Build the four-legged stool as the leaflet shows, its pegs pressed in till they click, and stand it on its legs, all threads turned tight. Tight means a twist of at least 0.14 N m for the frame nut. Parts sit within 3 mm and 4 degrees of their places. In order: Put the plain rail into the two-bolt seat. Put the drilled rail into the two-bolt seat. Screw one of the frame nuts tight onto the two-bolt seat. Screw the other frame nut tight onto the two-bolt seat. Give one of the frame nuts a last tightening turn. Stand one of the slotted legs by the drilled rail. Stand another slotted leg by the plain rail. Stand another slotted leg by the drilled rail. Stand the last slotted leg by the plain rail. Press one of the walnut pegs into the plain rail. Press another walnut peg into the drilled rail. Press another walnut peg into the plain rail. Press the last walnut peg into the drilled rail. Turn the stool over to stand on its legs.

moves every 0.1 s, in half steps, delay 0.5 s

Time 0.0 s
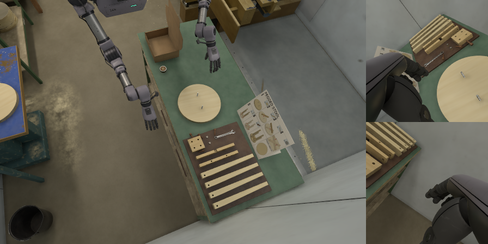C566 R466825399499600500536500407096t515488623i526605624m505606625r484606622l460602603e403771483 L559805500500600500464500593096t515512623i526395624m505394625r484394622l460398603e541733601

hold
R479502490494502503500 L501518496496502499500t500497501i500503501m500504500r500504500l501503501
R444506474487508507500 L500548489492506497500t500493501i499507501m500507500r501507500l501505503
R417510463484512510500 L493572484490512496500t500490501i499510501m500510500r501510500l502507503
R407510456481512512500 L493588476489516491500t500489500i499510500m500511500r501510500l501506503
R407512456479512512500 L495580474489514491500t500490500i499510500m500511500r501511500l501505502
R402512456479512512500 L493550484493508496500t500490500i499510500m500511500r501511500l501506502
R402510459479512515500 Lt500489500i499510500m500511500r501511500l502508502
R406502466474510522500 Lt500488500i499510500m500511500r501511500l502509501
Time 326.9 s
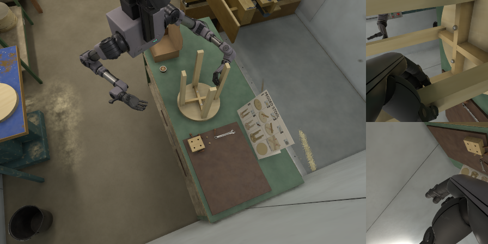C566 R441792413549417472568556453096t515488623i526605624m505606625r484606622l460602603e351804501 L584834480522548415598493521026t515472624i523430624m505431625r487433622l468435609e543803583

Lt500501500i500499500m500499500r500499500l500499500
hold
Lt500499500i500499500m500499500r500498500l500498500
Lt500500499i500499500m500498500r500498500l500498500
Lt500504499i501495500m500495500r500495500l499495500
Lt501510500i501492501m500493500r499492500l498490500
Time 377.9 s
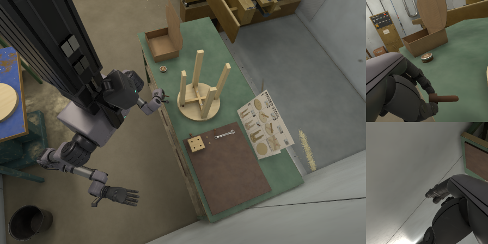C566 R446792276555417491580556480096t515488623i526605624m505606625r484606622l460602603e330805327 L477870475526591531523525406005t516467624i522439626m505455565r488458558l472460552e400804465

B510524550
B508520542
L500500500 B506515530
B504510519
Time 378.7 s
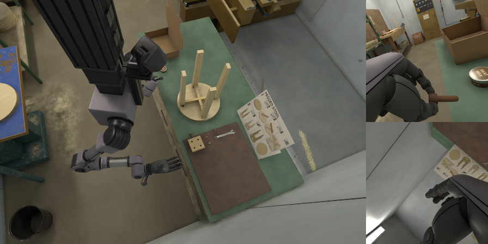C566 R500792320554417513582556512096t515488623i526605624m505606625r484606622l460602603e374805323 L452870516513591538557525422005t516467624i522439626m505455565r488458558l472460552e385804477

hold
hold
L544498488485500487500
L589496477471502473500
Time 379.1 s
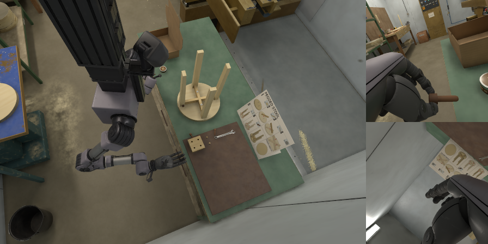C566 R504792325554417515582556515096t515488623i526605624m505606625r484606622l460602603e378804323 L449870519511591539560525424005t516467624i522439626m505455565r488458558l472460552e383805478

L606496475467502468500t501492498i499509497
L602496473466502471500t501490497i499510496m500500499r500499499
L601496472466502471500t501489497i499512496l500500499
L605494470465502470500t502487496i499512495
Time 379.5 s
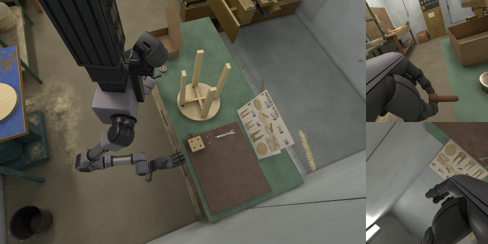C566 R504792325554417515582556515096t515488623i526605624m505606625r484606622l460602603e378804323 L449870519511591539560525424005t516467624i522439626m505455565r488458558l472460552e383805478

L602496470465502473500t502485496i499514495m500500499r500500499
L602496470465502473500t503485495
L604498469465502473500
L602502470464502474500
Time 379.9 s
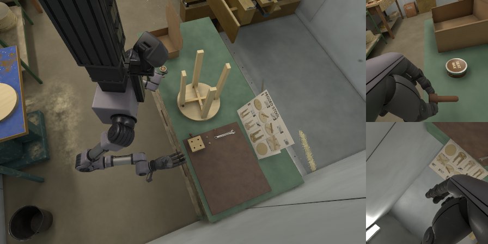C566 R504792325554417515581556515096t515488623i526605624m505606625r484606622l460602603e378804323 L471870513531594517561494421004t516467624i522440625m505455564r488458558l472460552e392809484

L598512472465502475500t503486496i499515494
L588524476468502478500
L562534484478500486500
L533534499
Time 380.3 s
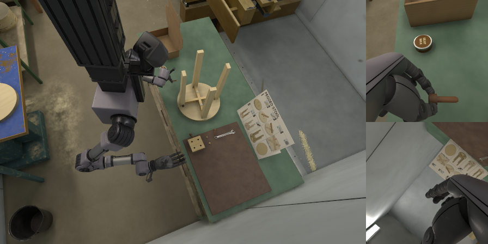C566 R504792325554417515582556515096t515488623i526605624m505606625r484606622l460602603e378804323 L495868505551586493555461426004t515466624i522440625m505455563r488457556l472460551e403812493

L511524503
L503508500501500499500t503487496i499512495
L500502500t503489497i499511496
Lt502493498i499506498
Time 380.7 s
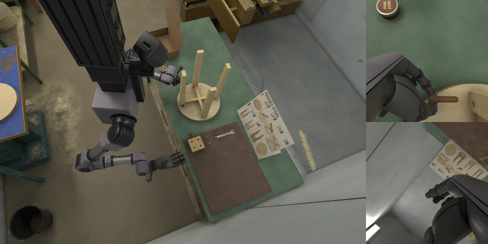C566 R504792325554417515582556515096t515488623i526605624m505606625r484606622l460602603e378804323 L517870498565570472545434440004t515466624i522440625m505455563r488457556l472460551e415815497

Lt502493498m500500501r500500501
L503500503501502499500l500500501
L507500504500504497500i499507498m500500502
L508500503
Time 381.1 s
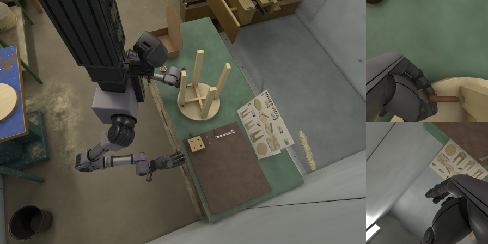C566 R504792325554417515582556515096t515488623i526605624m505606625r484606622l460602603e378804323 L522875498567567470543431442004t515467625i522440625m505455563r488457556l472460551e419818494

L507500502
L508500500
L508500500
L507500502
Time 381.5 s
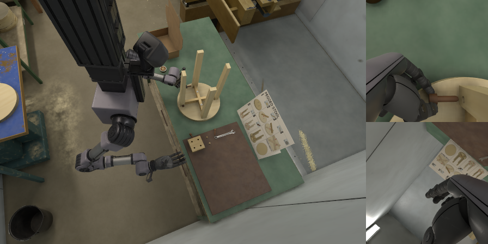C566 R504792325554417515582556515096t515488623i526605624m505606625r484606622l460602603e378804323 L522875498568567470542431441004t515467625i522440625m505455564r488457557l472460551e418818494

L507500502
hold
L501500501
hold
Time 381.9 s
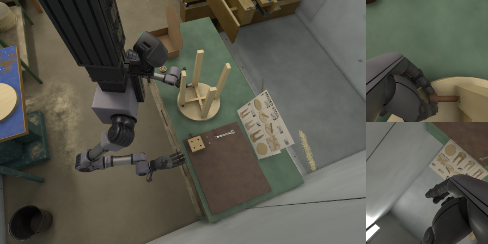C566 R504792325554417515581556515096t515488623i526605624m505606625r484606622l460602603e378804323 L524875498568566469541430441004t516467624i522439626m505455565r488457557l472460552e420818494

hold
L506500500
L510500502
L511500503500502500500
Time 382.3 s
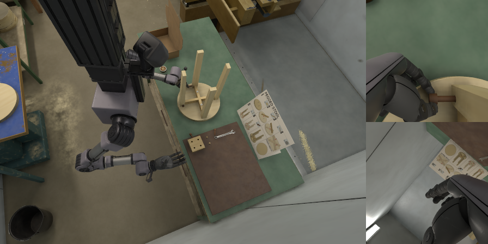C566 R504792325554417515582556515096t515488623i526605624m505606625r484606622l460602603e378804323 L525875499568566469541430441004t516467624i522439626m505455565r488457557l472460552e421819494

L508500503
L504500501
L503500500
hold
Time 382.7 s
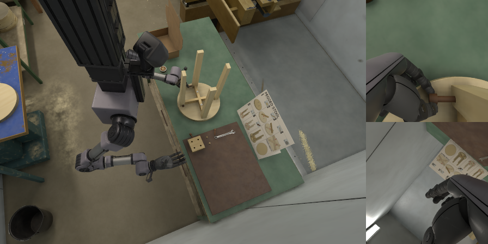C566 R504792325554417515581556515096t515488623i526605624m505606625r484606622l460602603e378804323 L525875499568566469541430441004t515467624i522439626m505455565r488457557l472460552e422819494

Li499509497r500501501
Lt502494499i499507498
L504500501t501498499i500502499r500499500
Lt500501500i500499500r500499499
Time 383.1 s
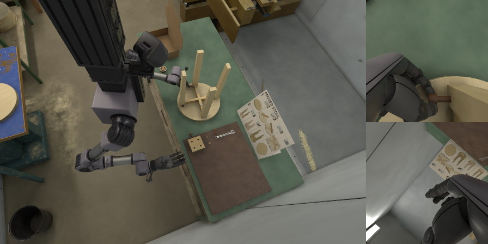C566 R504792325554417515581556515096t515488623i526605624m505606625r484606622l460602603e378804323 L527875499567566468541430441004t515467624i522439626m505455565r488457557l472460552e423820494

L504496501
L500494503t500501500i500499500
L496494501t500501500i500499500
L493494501t500503500i500497500
L490492501t500507500i500494500m500501503r500501503l500501502
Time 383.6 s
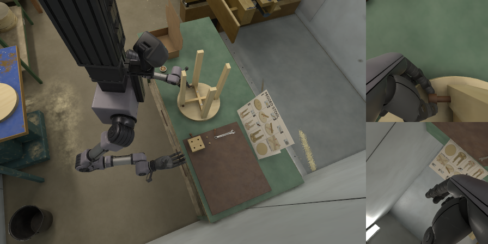C566 R504792325554417515581556515096t515488623i526605624m505606625r484606622l460602603e378804323 L527875499568566468541430441005t515467624i522439625m505455565r488457557l472460552e424820494

L486488503t500510500i501491500m500501505r500502506l500501504
L480486505t500511500i501489500m500501507r500502507l500501505
L476482510t500511500i501489500l500501504
L477478522500502500500t500511500i501489500m500500504r500501503l500501503
